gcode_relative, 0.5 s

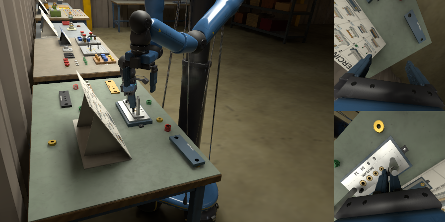R 353 -187 88, -5 14 -99, 96 29 -1, 10. L 639 -3 326, 0 0 -100, 0 100 0, 94. Base. Camera 1475 423 691, -84 -32 -44, -38 93 5

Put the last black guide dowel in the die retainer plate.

T1 G91 G1 X0.2 Y0.2 Z-10.1 A-0.1 B-0.5 C-0.2 S0.4
